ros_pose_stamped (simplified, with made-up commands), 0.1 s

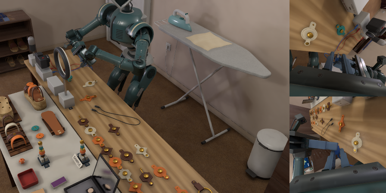R 412 70 173, -5 79 -61, 31 -57 -76, 16. L 430 91 174, 1 -70 -72, 37 -66 65, 24. Base. Camera 1174 1758 1211, -49 -64 -59, -81 58 5
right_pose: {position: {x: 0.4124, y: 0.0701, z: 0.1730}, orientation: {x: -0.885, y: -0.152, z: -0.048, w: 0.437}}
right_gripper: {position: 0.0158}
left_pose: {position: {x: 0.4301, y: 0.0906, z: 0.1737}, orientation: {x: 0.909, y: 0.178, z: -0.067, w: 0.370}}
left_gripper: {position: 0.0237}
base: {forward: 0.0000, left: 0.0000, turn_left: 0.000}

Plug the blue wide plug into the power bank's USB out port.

right_pose: {position: {x: 0.4124, y: 0.0690, z: 0.1731}, orientation: {x: -0.888, y: -0.150, z: -0.049, w: 0.432}}
right_gripper: {position: 0.0000}
left_pose: {position: {x: 0.4306, y: 0.0931, z: 0.1757}, orientation: {x: 0.909, y: 0.178, z: -0.067, w: 0.370}}
left_gripper: {position: 0.0246}
base: {forward: -0.0001, left: 0.0000, turn_left: 0.000}
